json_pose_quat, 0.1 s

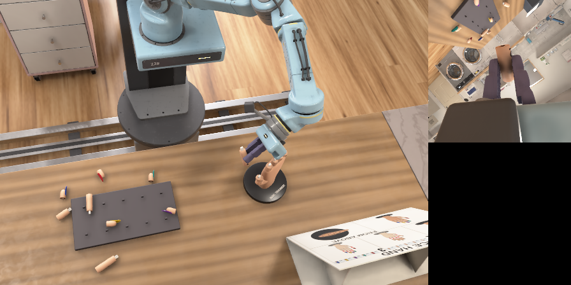R 709 105 231, 29 -79 -54, 86 -3 50, 16. Base. Camera 1141 -174 1129, -46 20 -87, 23 97 10
{"arm": {"position": [0.709, 0.105, 0.231], "rotation": [0.460, 0.703, 0.524, -0.139], "gripper": 0.016}, "base": [0.000, 0.000, 0.000]}

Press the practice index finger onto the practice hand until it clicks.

{"arm": {"position": [0.705, 0.163, 0.234], "rotation": [0.464, 0.610, 0.602, -0.226], "gripper": 0.000}}
